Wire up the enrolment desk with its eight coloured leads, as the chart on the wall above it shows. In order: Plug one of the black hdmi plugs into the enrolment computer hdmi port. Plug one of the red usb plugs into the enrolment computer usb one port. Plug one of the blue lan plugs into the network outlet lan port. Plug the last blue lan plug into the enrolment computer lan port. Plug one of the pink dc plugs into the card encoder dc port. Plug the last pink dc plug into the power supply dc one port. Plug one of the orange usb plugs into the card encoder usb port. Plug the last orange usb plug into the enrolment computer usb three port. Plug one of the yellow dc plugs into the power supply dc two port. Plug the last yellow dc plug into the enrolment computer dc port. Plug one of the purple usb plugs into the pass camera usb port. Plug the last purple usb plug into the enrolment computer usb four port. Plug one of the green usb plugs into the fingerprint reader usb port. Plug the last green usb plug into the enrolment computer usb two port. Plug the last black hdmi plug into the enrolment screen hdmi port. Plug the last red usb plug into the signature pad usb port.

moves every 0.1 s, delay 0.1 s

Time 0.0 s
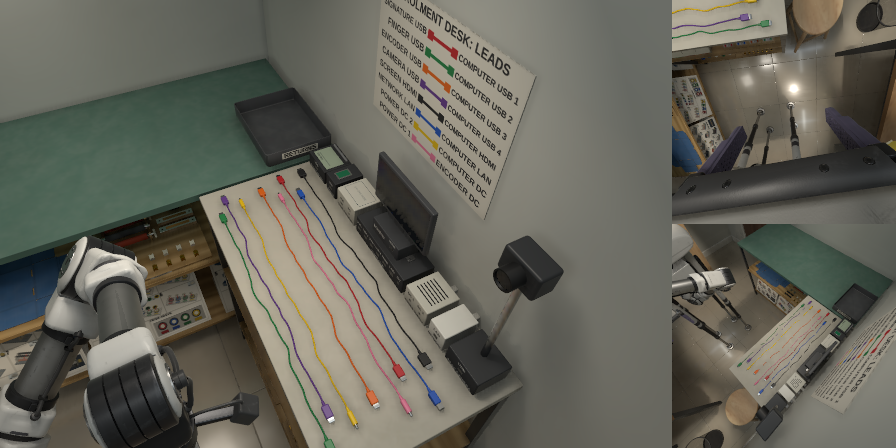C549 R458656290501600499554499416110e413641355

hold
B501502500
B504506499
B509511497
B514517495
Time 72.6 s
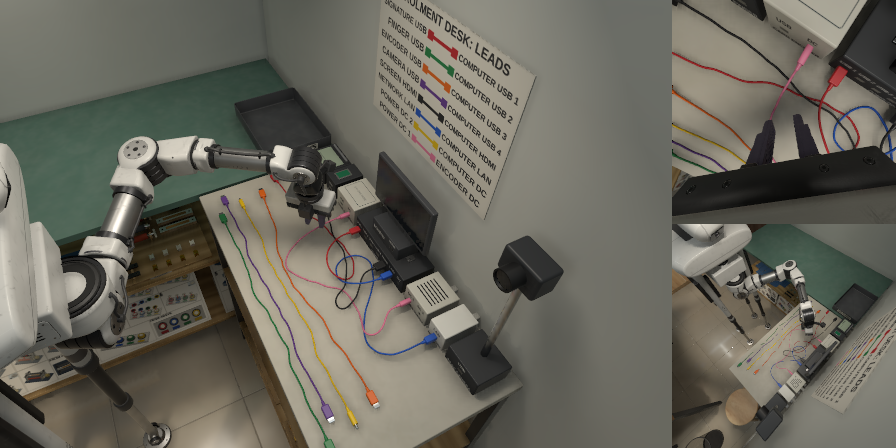C549 R487723454506598517595500469027e395671452

R463501539500484500500e469501500
R463503539500483500500e471501499
R462505539500483500500e473502498
R462507538500484500500e474502497
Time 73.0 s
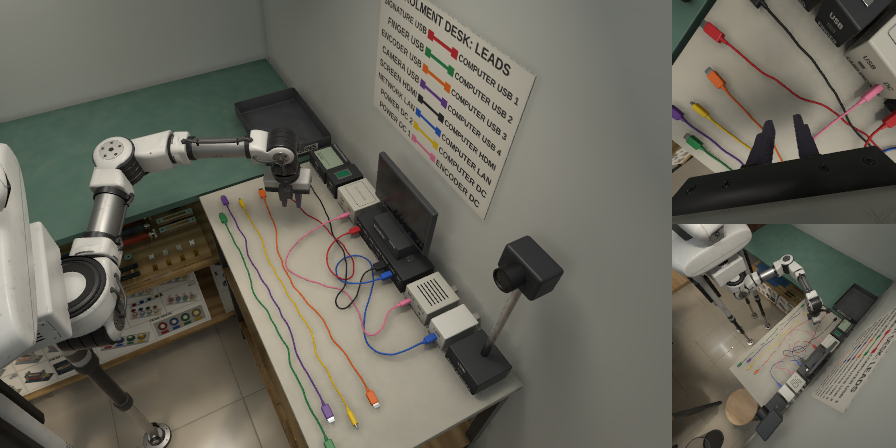C549 R471724471501598517600500494027e381672452

R463507536500484500500
R465507534500483501500
R470507529500484501500
R476506523500485500500
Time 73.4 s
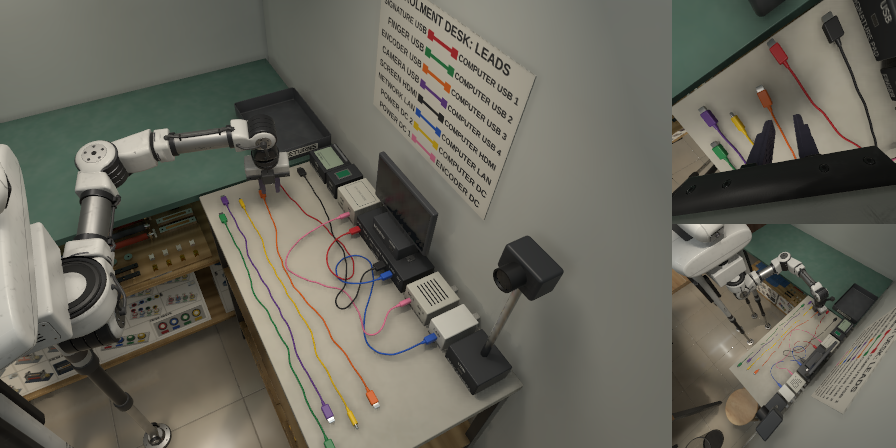C549 R454728488496599516598500521027e370674451

R484503515501488500500
R492502508501492500500e498496499
R497501503500496500500e501496500
R499500501
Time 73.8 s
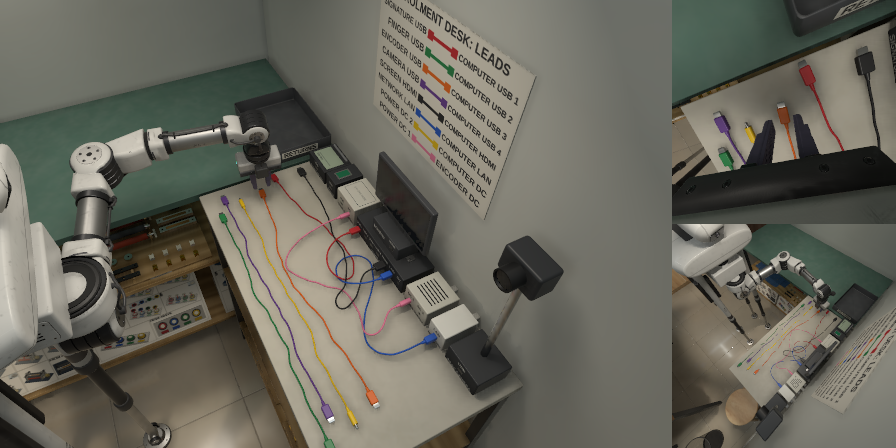C549 R449729492494598516594500533027e368674450

hold
R500500500
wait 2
R500506500
R500511499
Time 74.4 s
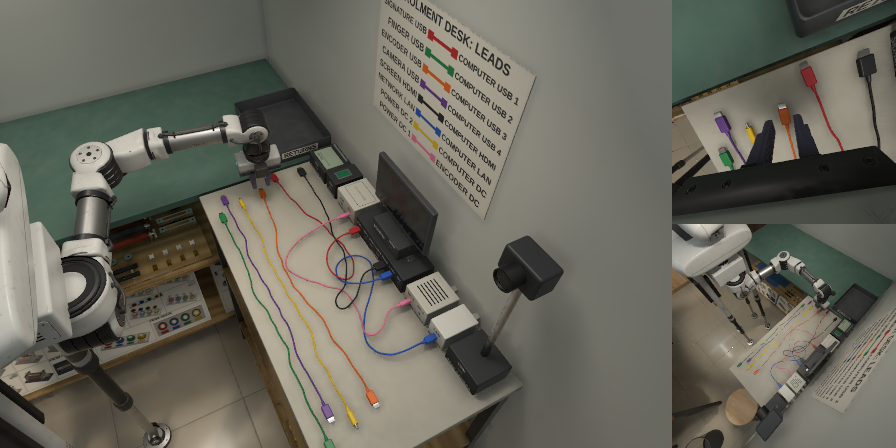C549 R449729493494599516594500534027e368674450

R500514498
R500513499
R500513500
R500513500
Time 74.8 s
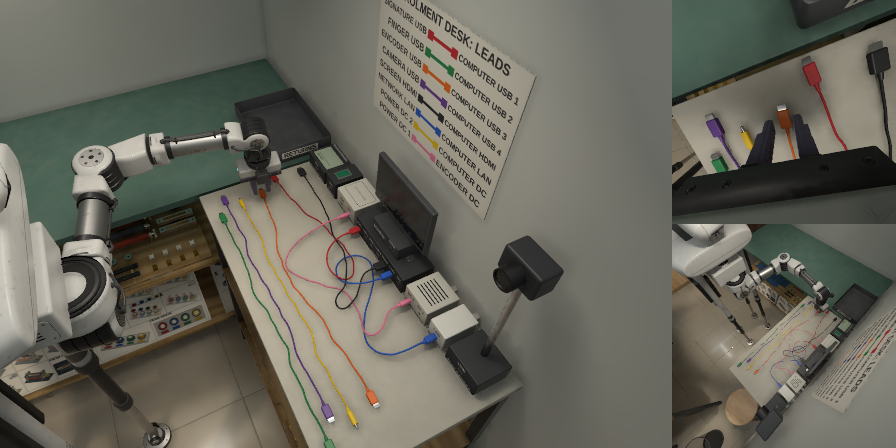C549 R449735492494599516594500534027e368677451

R500510500
R500507500
hold
hold
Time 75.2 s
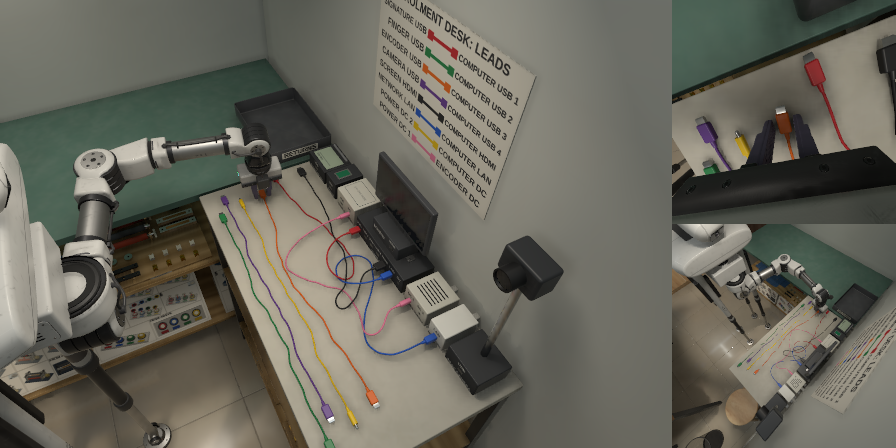C549 R449739492494599516594500534027e368680451

hold
R500501500500500500473
hold
hold
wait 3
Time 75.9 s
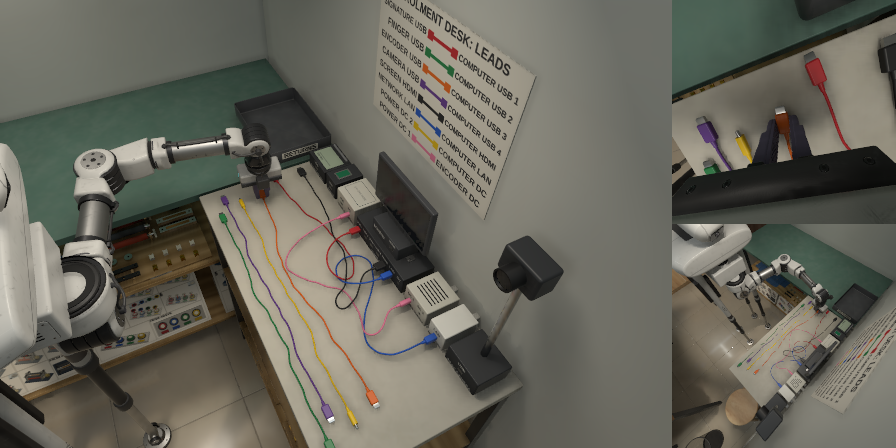C549 R449739492494599516594500534016e368680451

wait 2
R502491500
R503482499500502500500e502488499
R506478496500508500500
R511479493500513500500
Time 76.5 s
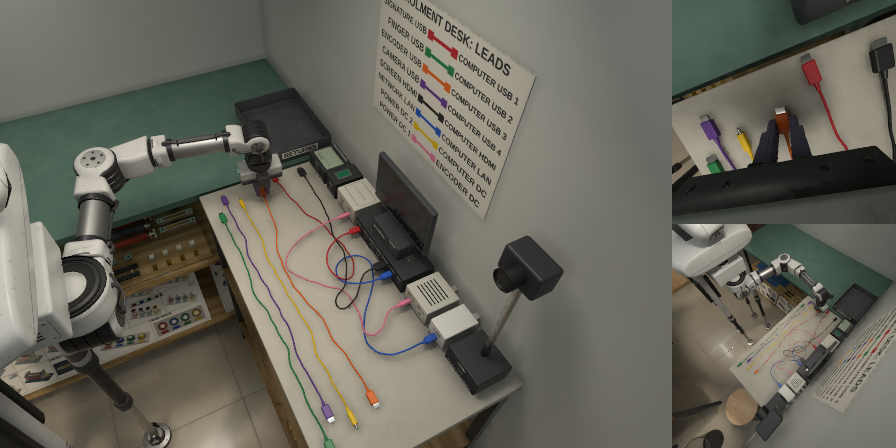C549 R450734492494599516595500531016e368676451

R517484490500517500500
R520490487500518500500
R521495486500519500500
R522497486500519500500e510496501
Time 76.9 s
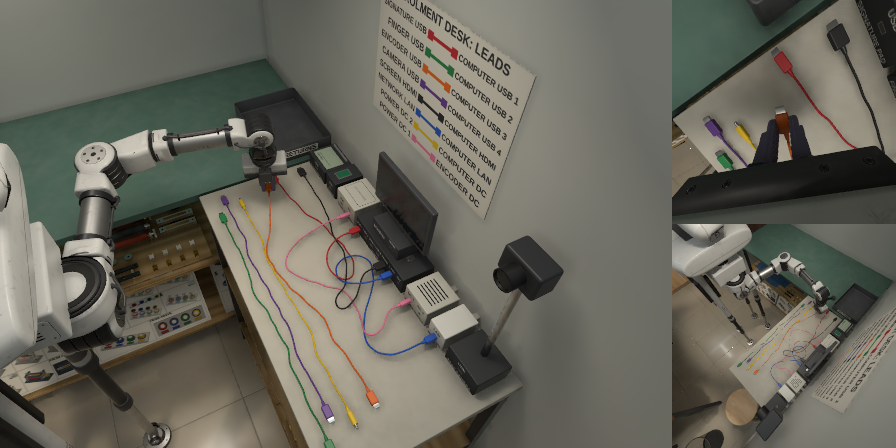C549 R456728488498598517600500510016e371675451

R523498487500519500500
R524497489500519500500
R525498490500519500500
R525499491500519500500
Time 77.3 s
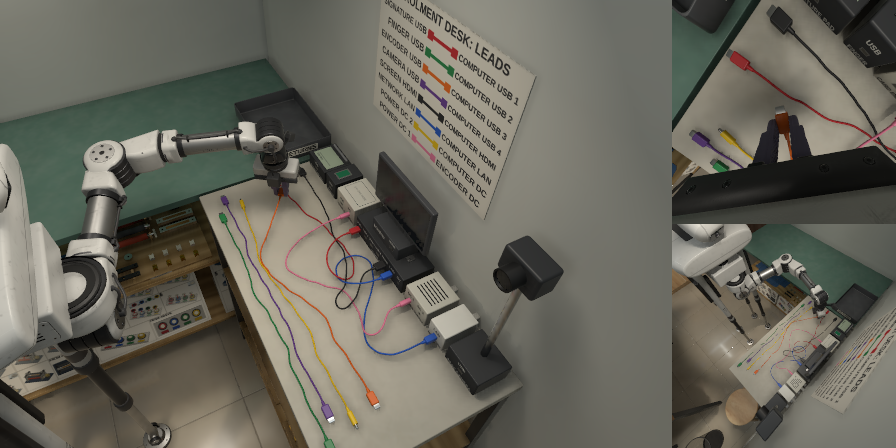C549 R466727482503598517598500481016e376674452

R525499492500519500500
R526499493500519500500
R526499495500519500500e519501501
R526500495500519499500e520500501
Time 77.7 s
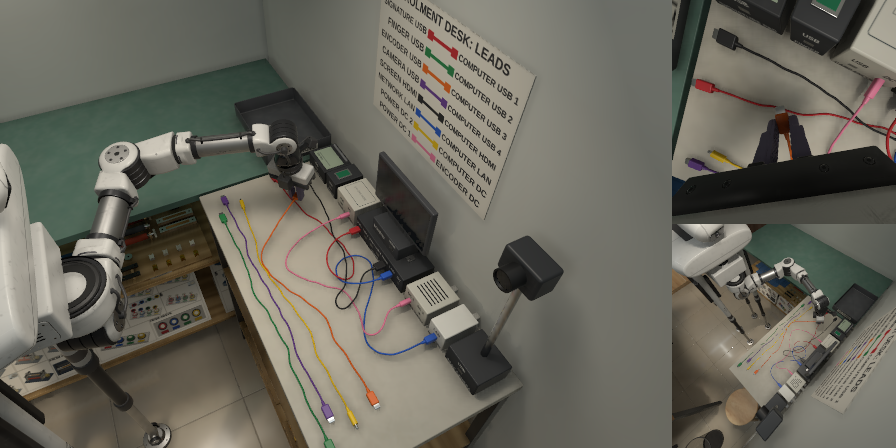C549 R478726478508599515587500451016e386676453

R526500496500519499500e518501500
R525501496500520500500
R524505497501520500500
R523510497501519500500
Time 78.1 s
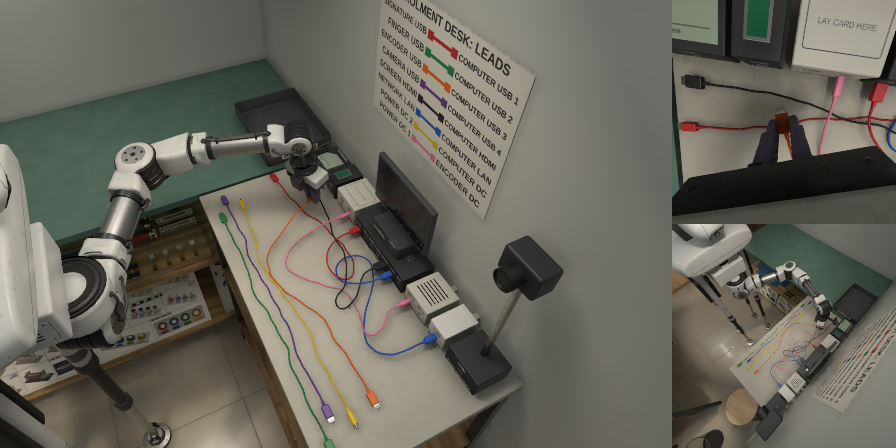C549 R488726476512599512571500430016e392677453

R517515499500518500500
R512516501500516500500
R506512502500511499500
R503507501500507499500
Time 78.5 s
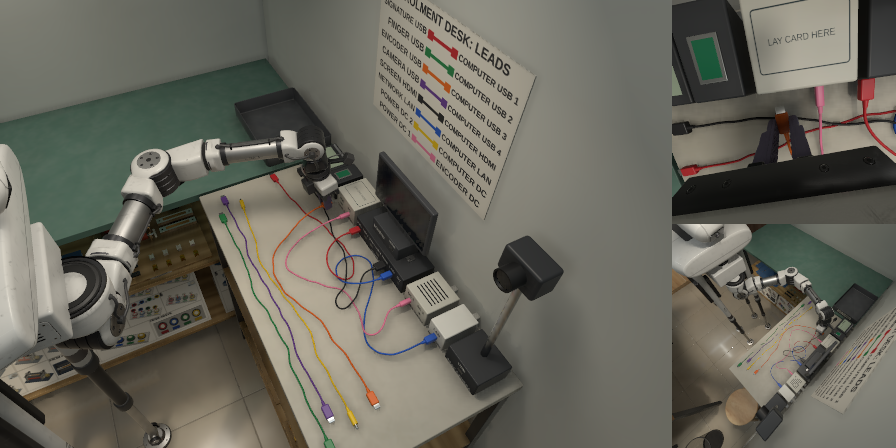C549 R496732476514599509550500413016e399681453

R500503500
hold
R500501500
hold
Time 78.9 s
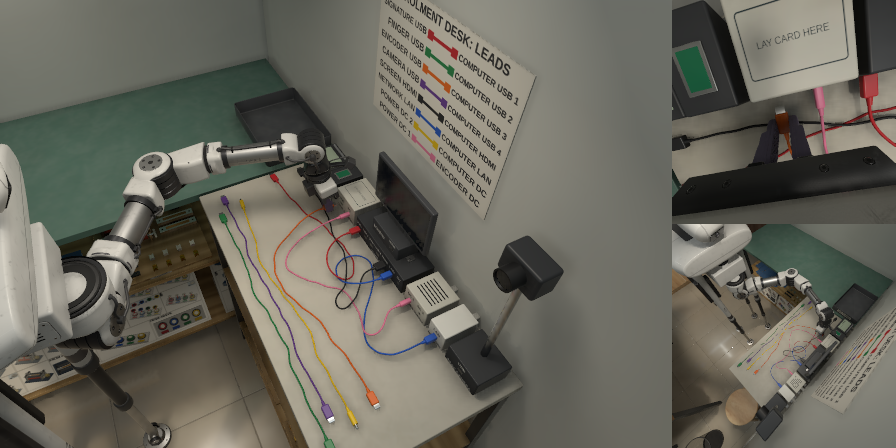C549 R496734476516598508544500410016e399683453

hold
hold
R503499498
R506499497500500501500e508496499
R508500499e508495498
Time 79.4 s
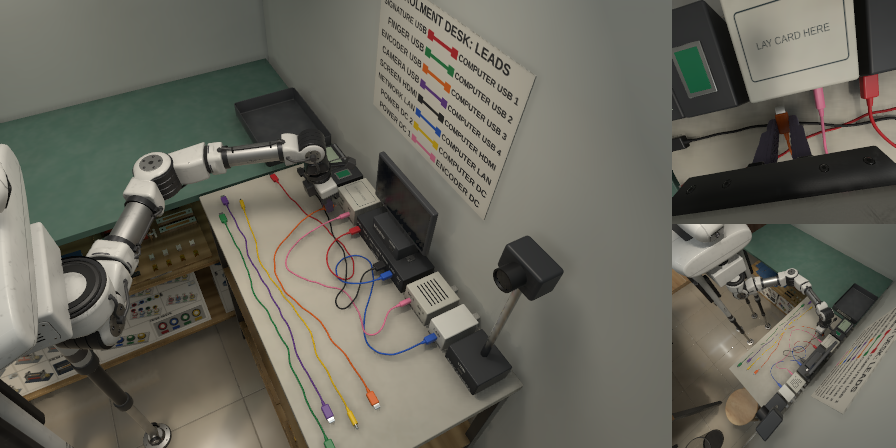C549 R497734476516598508545500410016e399683453

R508500502501500500500
R507500503
R506499503
R505500503
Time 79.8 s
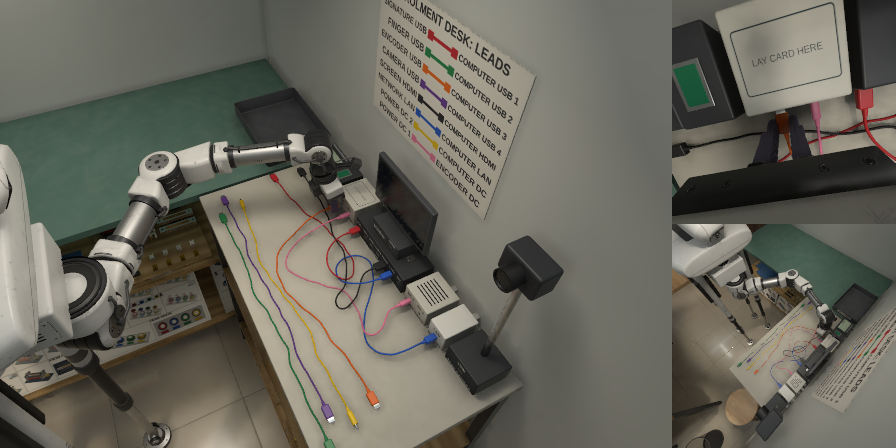C549 R500734476515599508544501410016e403682452

R506500504
R508500504
R508500504
R508500504
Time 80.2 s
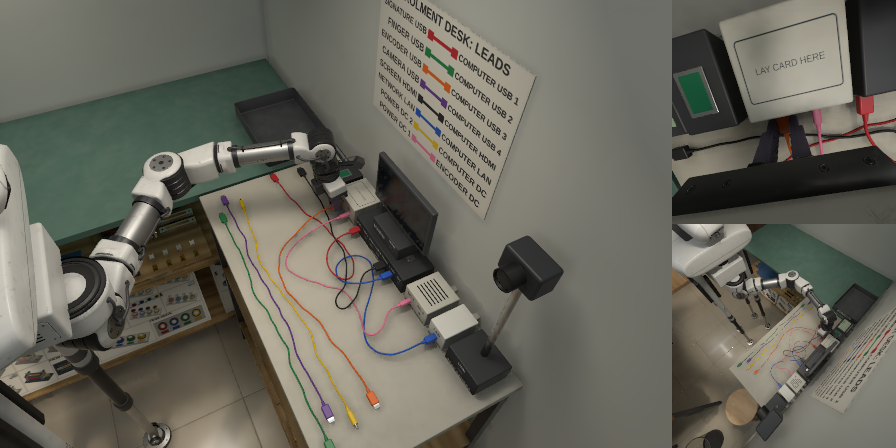C549 R501734477514599508544501410016e406682451

hold
R502500501
R500500499
R499500499
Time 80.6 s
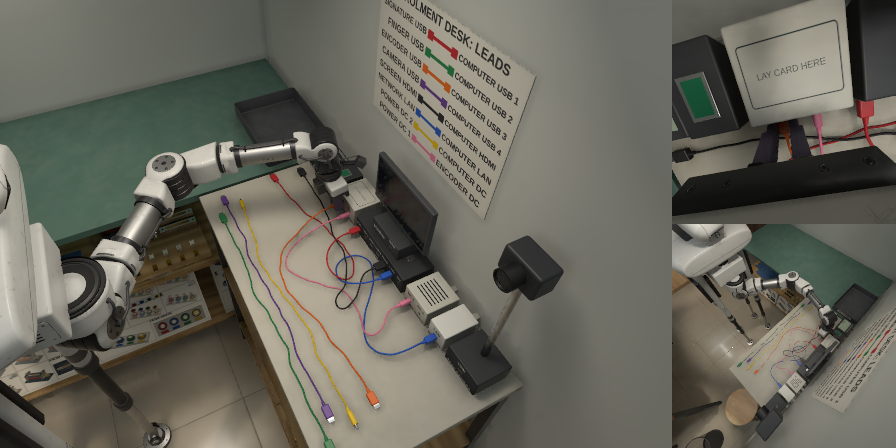C549 R502734477514599508544501410016e406682451

hold
hold
R500500499500500500510
hold
hold
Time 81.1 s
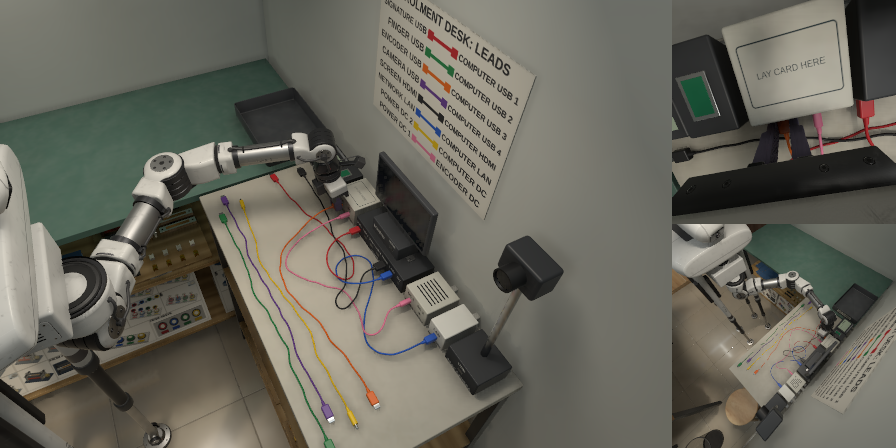C549 R502734477515598509545501411016e405682452

hold
R499500500
hold
R499495499
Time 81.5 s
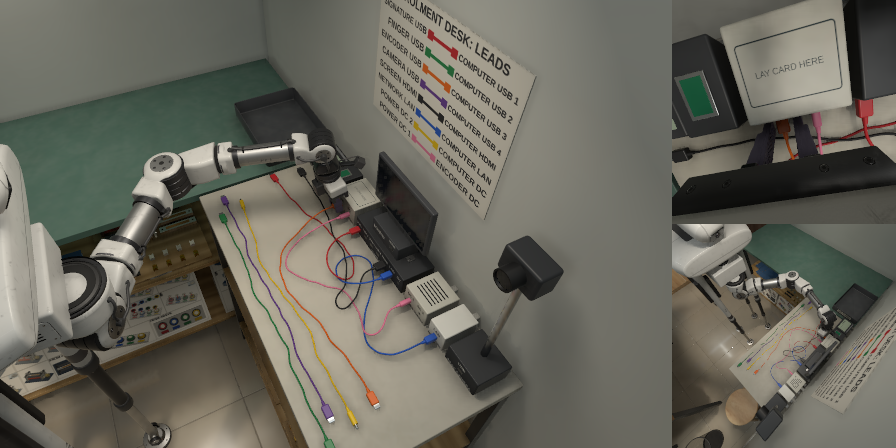C549 R502734477515598509545501410026e405682452

R497485495
R497478486500503500500
R499476473499507500500e494484499
R504481460499511500500
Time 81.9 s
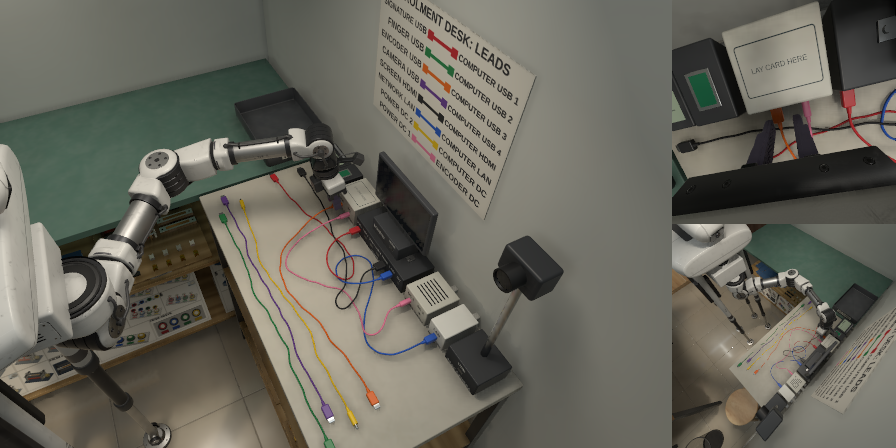C549 R501727473516598508542501409026e404680452

R509490452500515500500
R511498448500517501500
R512500447500518501500e512499498
R512500446499518500500e511499498
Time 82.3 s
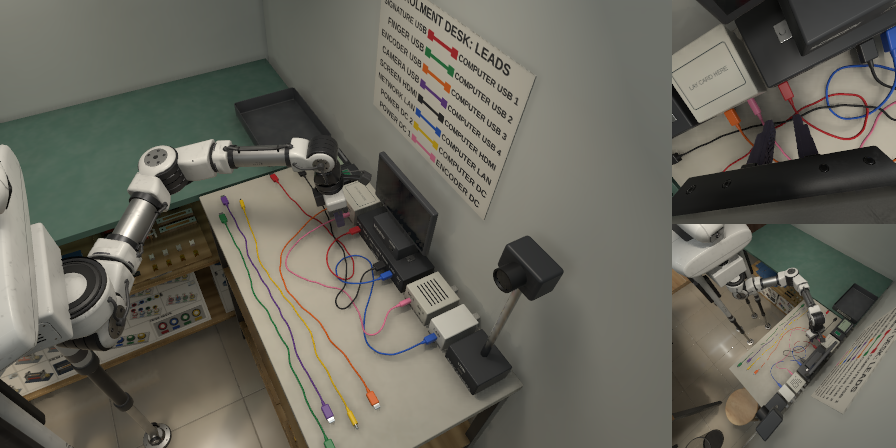C549 R505723449516599504517501401026e406677451

R511500446499518500500e514500497
R510501446499518500500e517500496
R509501447500518500500
R509500447500518500500
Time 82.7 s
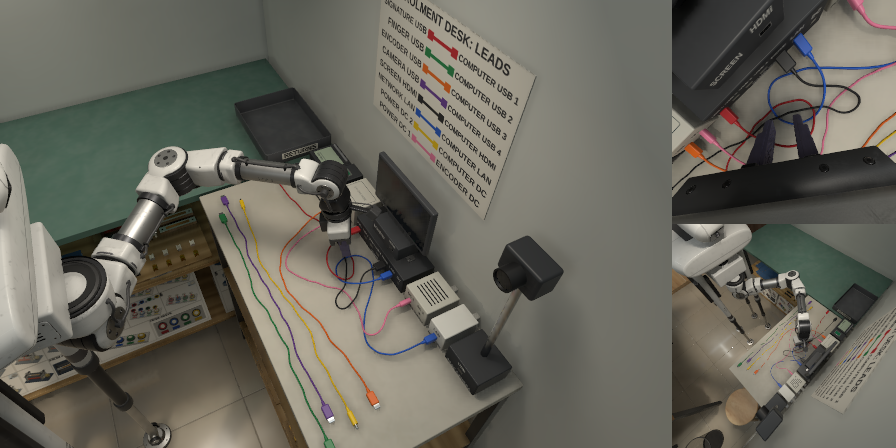C549 R509723428517599499493501400026e410677450

R509500446499518500500e523502493
R509500446499517500500e523500492
R508500446500517500500e526500490
R508500446500518500500e528499488
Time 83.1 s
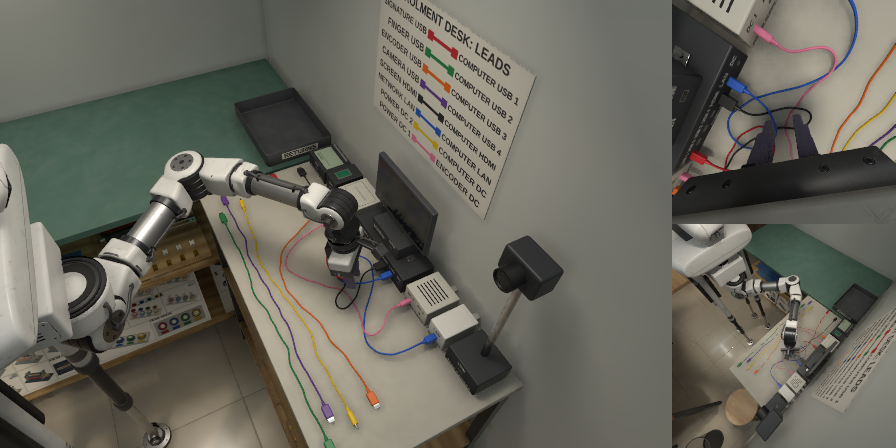C549 R513723402516599495464501407026e423677446

R508500446499518500500e528500487
R508501447499518500500e529500485
R508503447500518500500
R508505447500518500500
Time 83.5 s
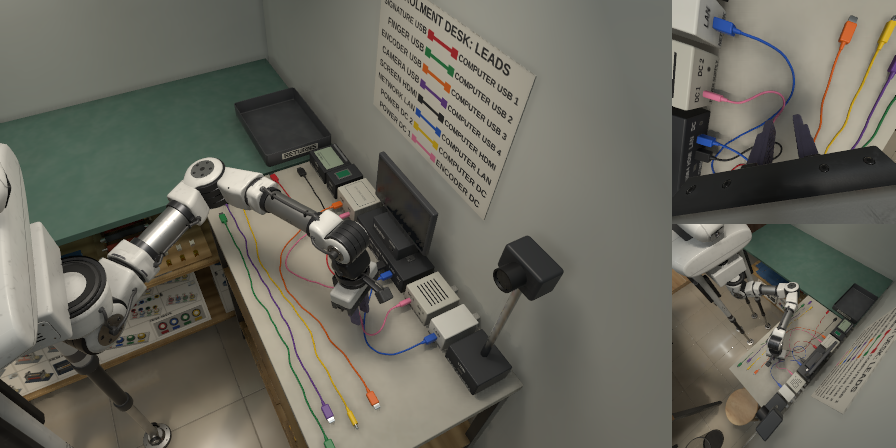C549 R516724379514599490440500420026e436677439

R508507447499518500500e532504478
R507508449499517500500
R507507451500517500500
R506506458500518499500
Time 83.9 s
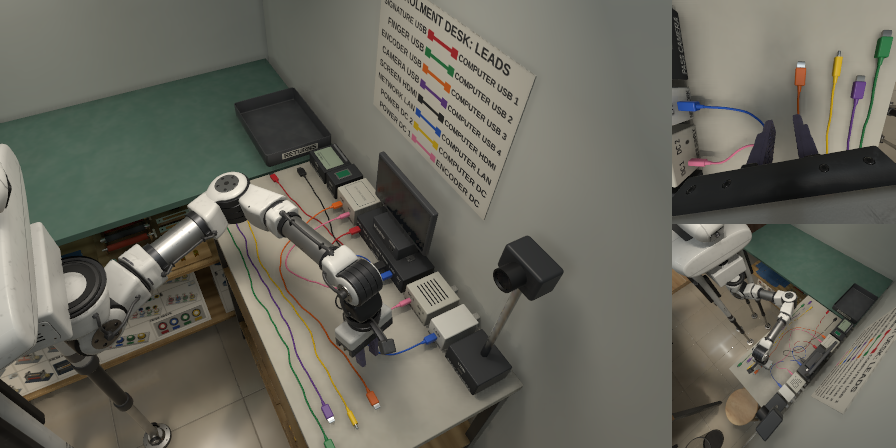C549 R519727357510599487421500438026e449679428

R504505468500517499500e518504483
R502504479500513500500e512502488
R501502488500508500500e506499493
R501501495499504500500e502502498
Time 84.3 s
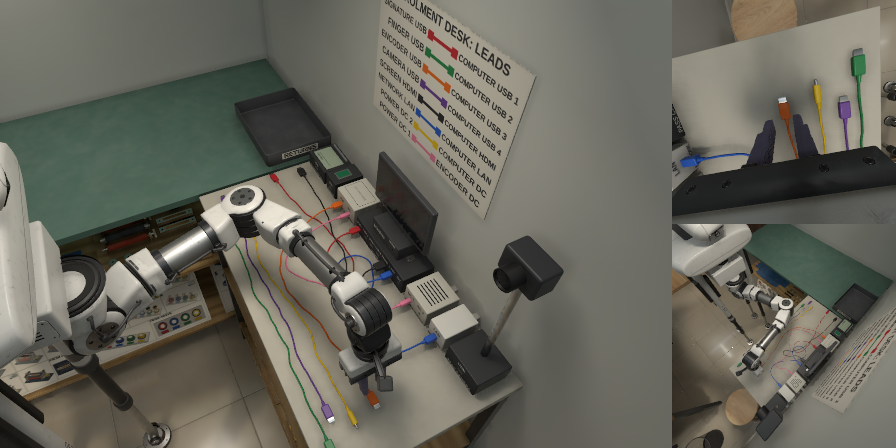C549 R520729346508599485411500455026e455680423

Re501501499
hold
R500501500
hold
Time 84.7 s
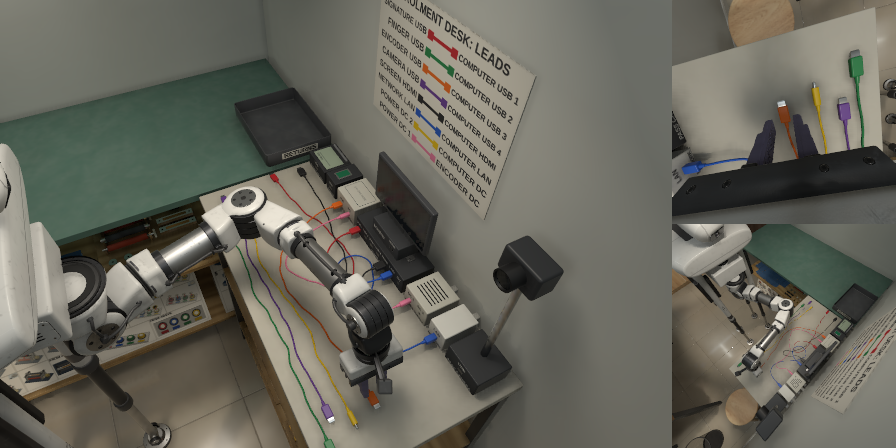C549 R520729346508598484410500456026e455681422

hold
R500505499
R500511499
R501514499
R501514500
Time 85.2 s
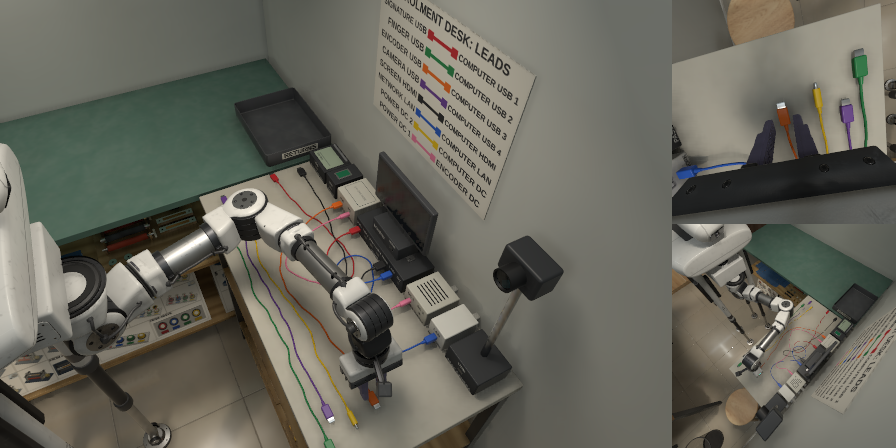C549 R520732346507598484410500456026e456682422

R500513500
R500513500501500500500
R500510500
R500507500
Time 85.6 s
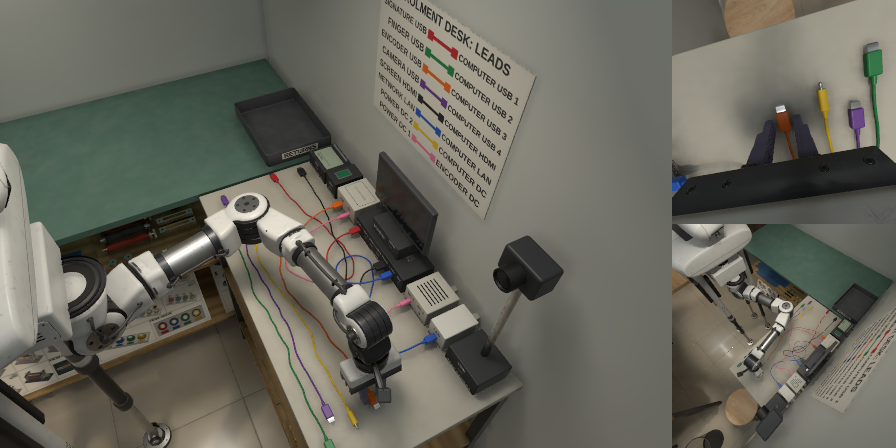C549 R520738345507599485410500456026e456685422

hold
R500501500
R500501500500500500474
hold
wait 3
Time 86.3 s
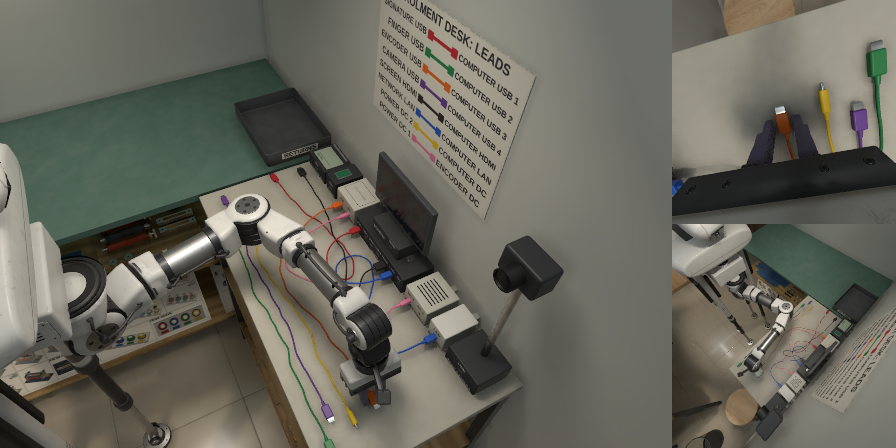C549 R520739345508599485410500456026e456686422

hold
hold
hold
R500491501500499500500
R499480505500497500500e497486502
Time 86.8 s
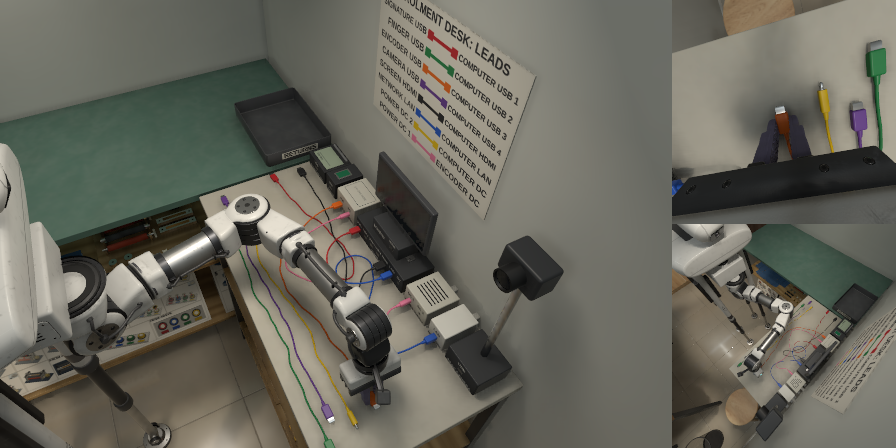C549 R520737346508599485410500456016e456686422

R495475515500492500500
R491477526500487500500
R488485535500484500500
R486494540500482500500e471493525
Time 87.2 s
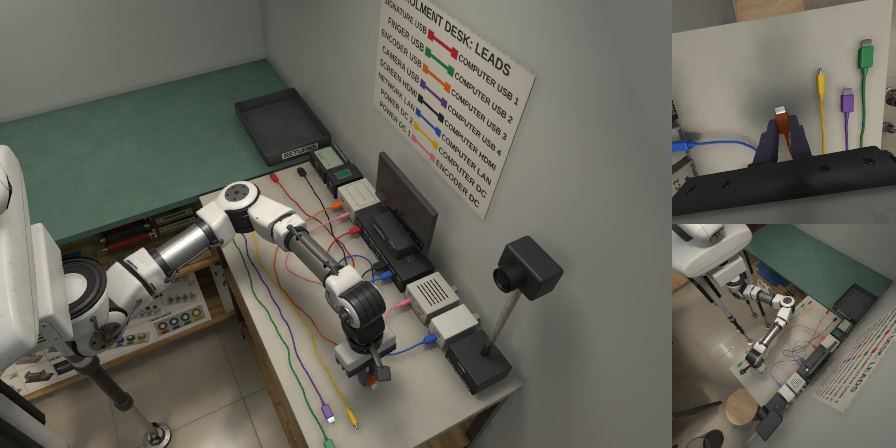C549 R517728356511598486419501441016e449680429

R485498541500481500500
R485498541500481501500
R487498542500482501500
R489498542500482500500e469495518
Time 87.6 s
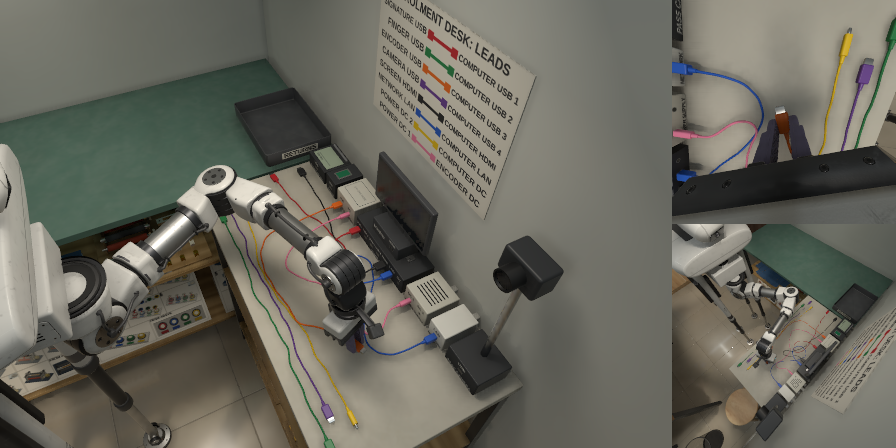C549 R511727372513599489436500423016e438679437

R491498543500481500500
R492498544500481501500
R495499544500481501500
R497499544500481500500e477497509
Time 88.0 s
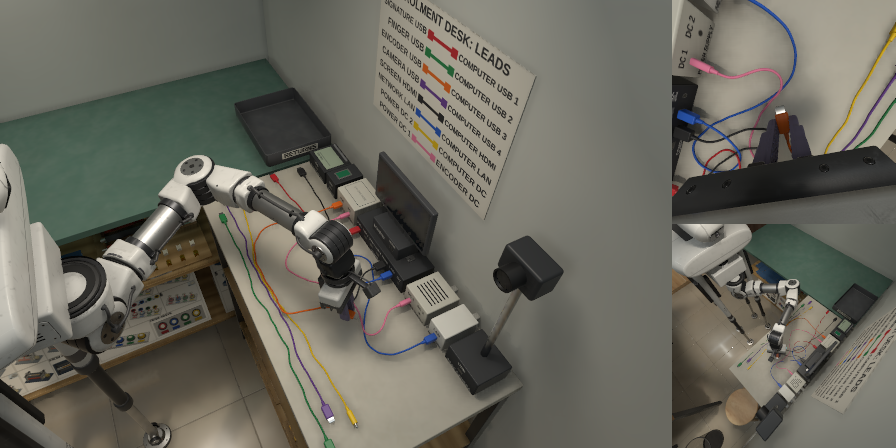C549 R508727393516599493464500407016e423679446

R500499544501481500500e481497507
R502499545501481500500e485497505
R504500545500482500500e487497504
R505500544500482500500
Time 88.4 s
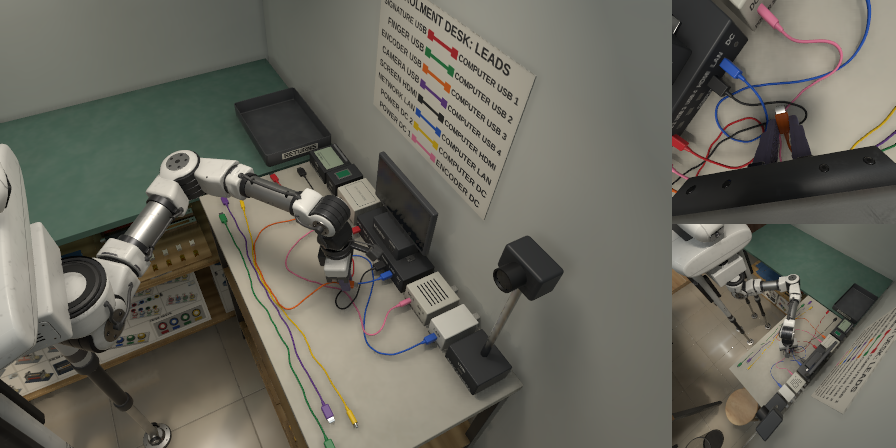C549 R509726412517599498491500400016e416677448

R506500544501481500500
R507500543501481500500
R507504542500481500500e499498500
R508509539500481500500
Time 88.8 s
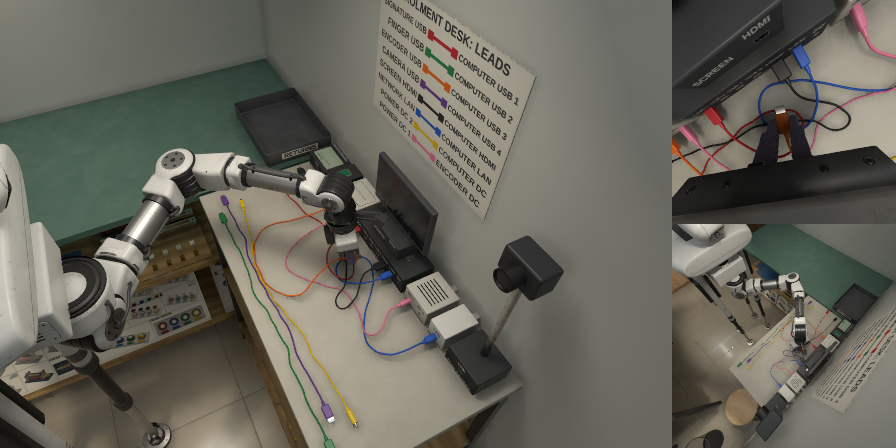C549 R512727431516599503520500402016e414677449

R508514527501482499500
R506518514501484499500
R504514506500489500500
R502507502500493500500
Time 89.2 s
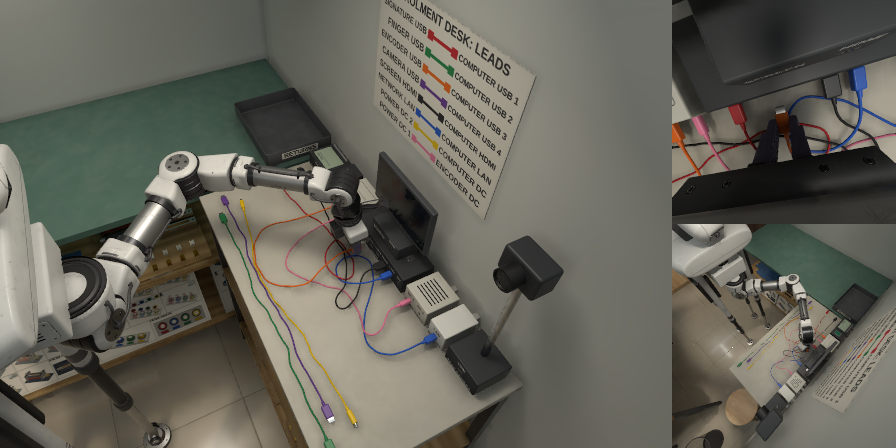C549 R514733439515599507542500409016e416680448

R501502500
R501501500
hold
hold
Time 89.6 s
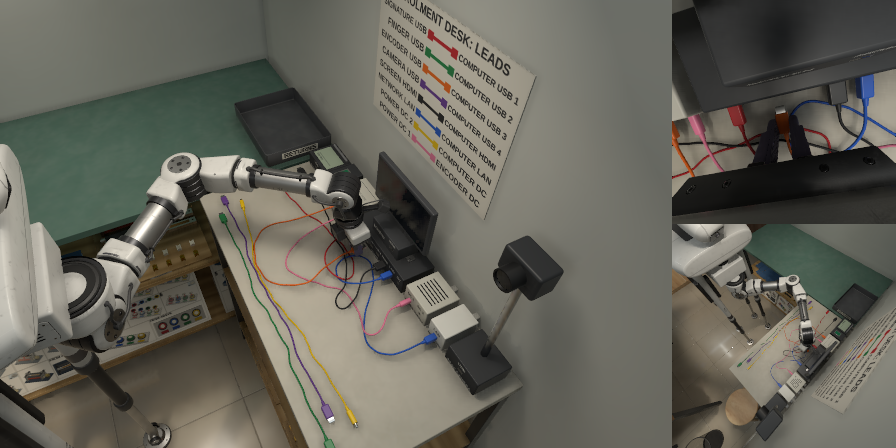C549 R515734439515599508545500410016e416680448

hold
R503500498
R506500496
R508500498
R508500501
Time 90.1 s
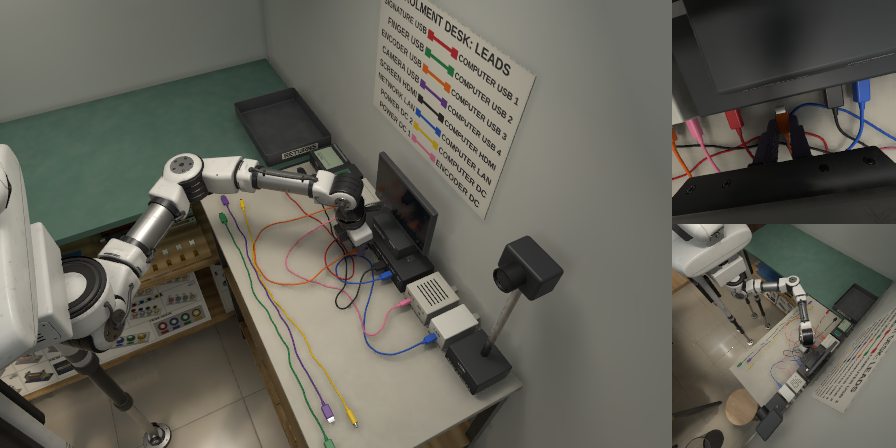C549 R517734438515599508544500410016e418680448

R507500503
R506500504
R506500503
R507501503
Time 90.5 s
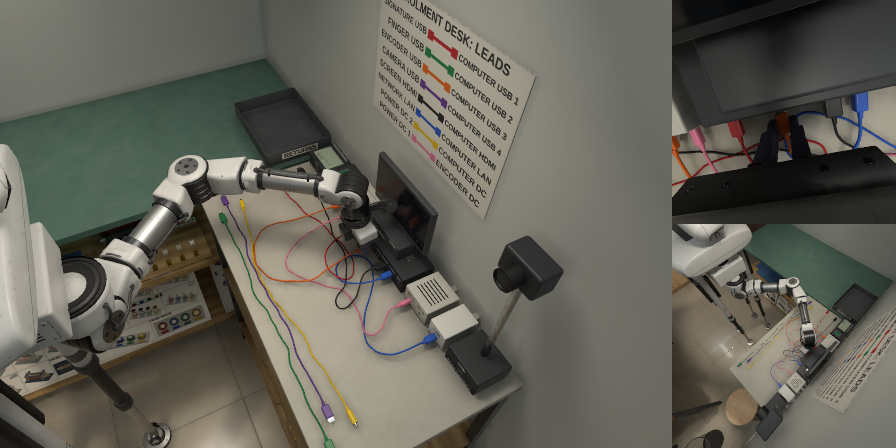C549 R519734439515599507544500410016e421681447

R508501504
R509501504e504499498
R508501504e504496498
Re502497499
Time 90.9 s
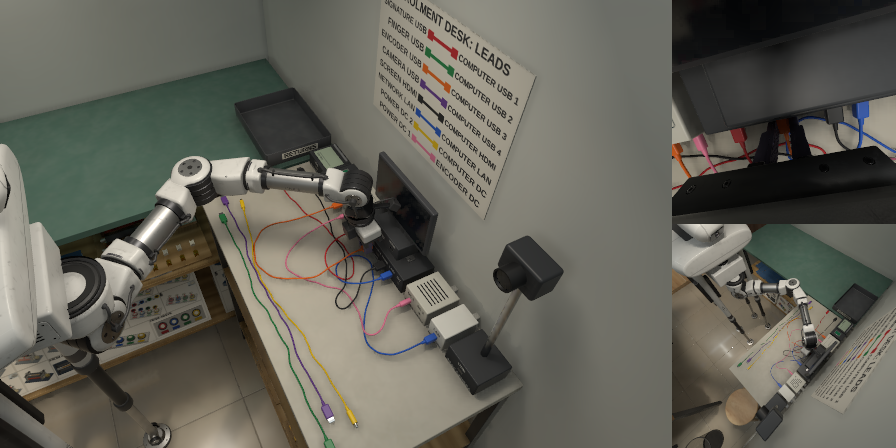C549 R521734440514599507545500410016e423680446

R503501501
R500501499
hold
hold
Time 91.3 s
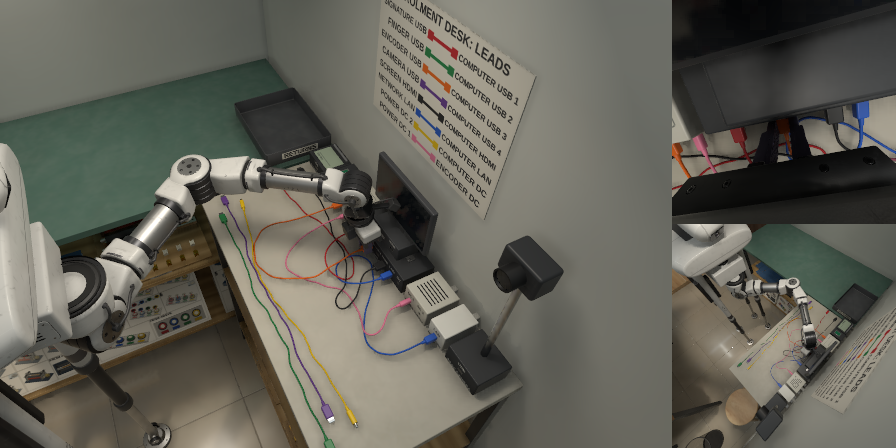C549 R521734440515599508545500411016e422680446

R500500499499500500510
hold
hold
hold
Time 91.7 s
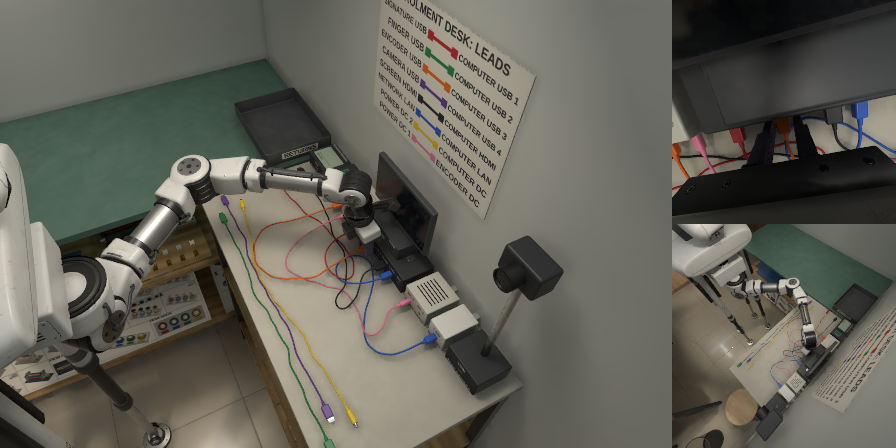C549 R521734440515599507545500411026e422680446

R499499500
R497491498
R495481493500501500495
R494476481500505500500
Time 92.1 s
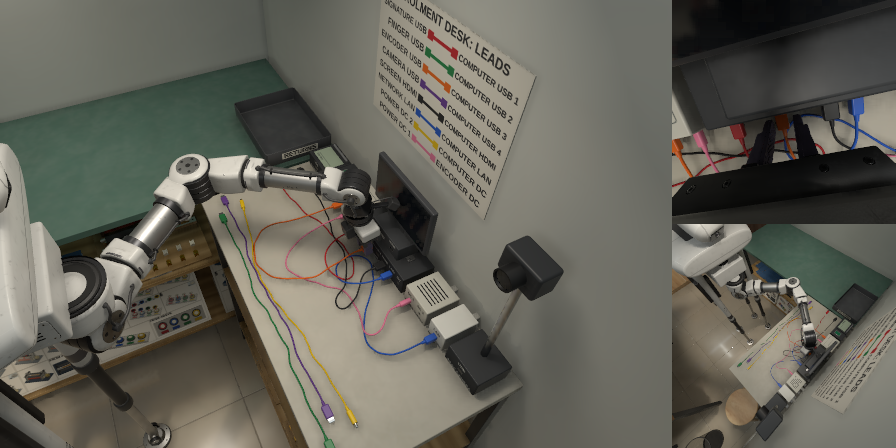C549 R520731439515599507544500410026e422679446

R495478469500509500500
R497486461500514500500e501491498
R499494456500518500500
R499498454500520500500
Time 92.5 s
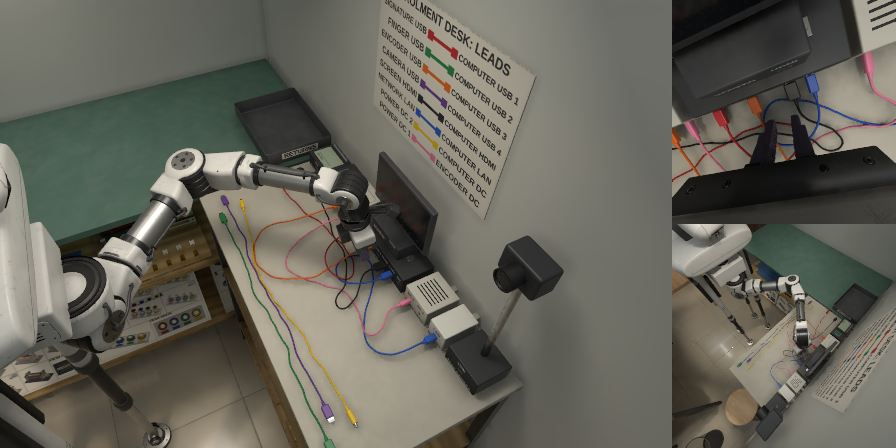C549 R518723425517598505529500404021e421675446

R499500454500519500500
R498500454500519500500e511499495
R498500454500520501500e513499494
R497500454500520500500e515501493
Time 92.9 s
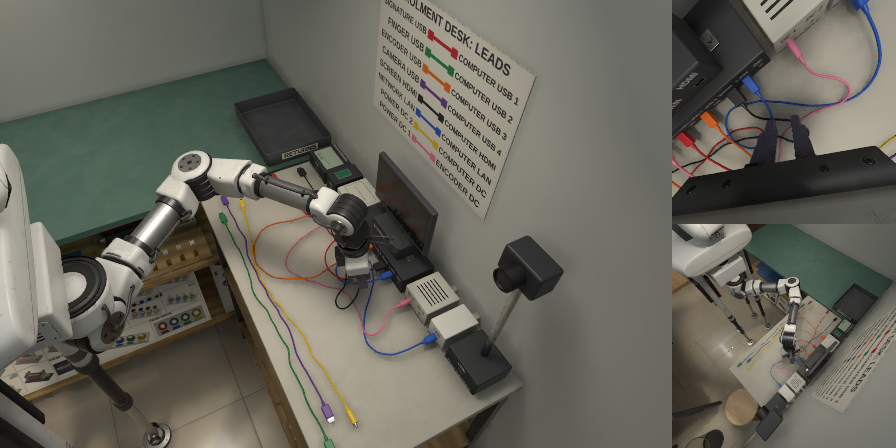C549 R517723405518598501500501400021e425675444

R496501454499519500500e515503493
R496500454499519500500e515500492
R496500454500519500500
R495500454500519500500
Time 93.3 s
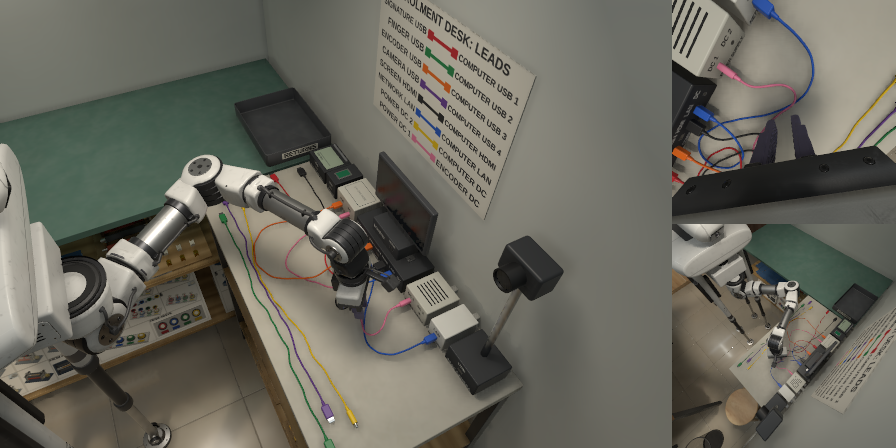C549 R515723385517598495471500404021e431675441

R495500455499519500500
R495502455499520500500e520502487
R496503455500520500500e523502484
R495505455500519500500e523503483
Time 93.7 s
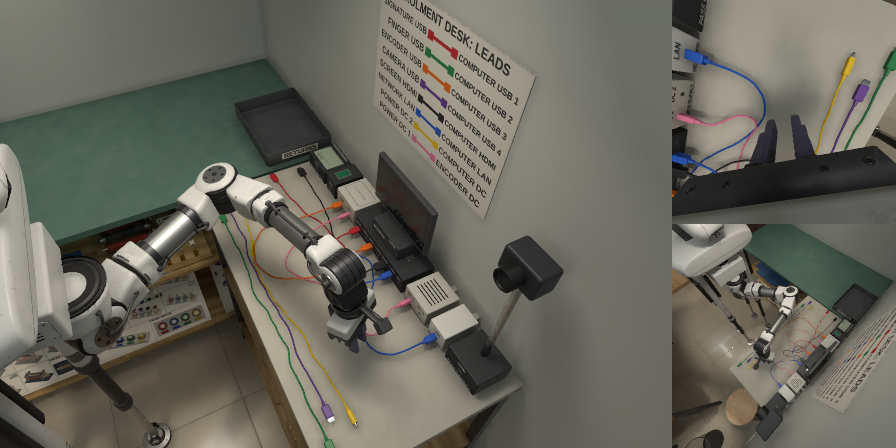C549 R513724363514598490442500419021e442676434

R495507455500519500500e523505482
R495508456500519500500e523504480
R496508458500519500500e522505480
R497507465500518500500e518506483
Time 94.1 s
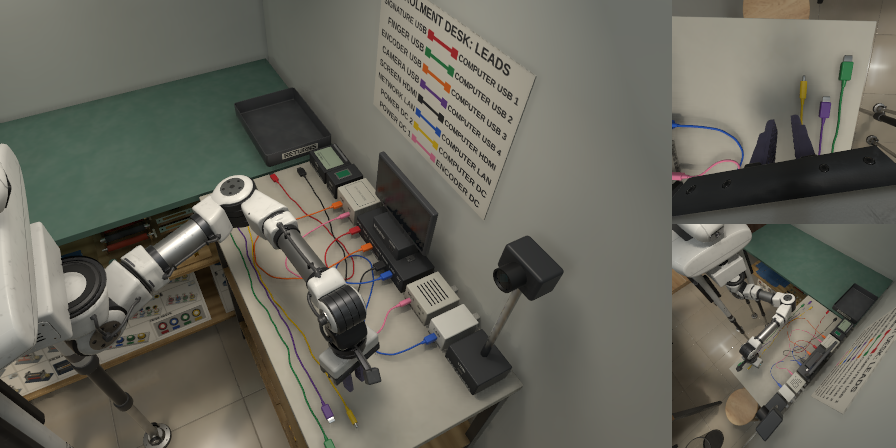C549 R510727346511599487423500436021e450678428

R497505474499517500500e513505487
R498503484499512500500
R499502492500507500500
R500501497
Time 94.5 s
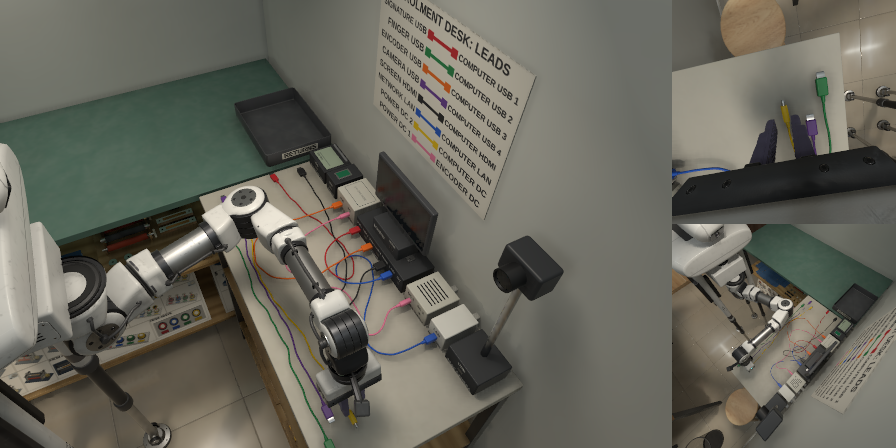C549 R509729336508598485411500454021e456680422

R500500499
hold
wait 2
R500506500
R500511500
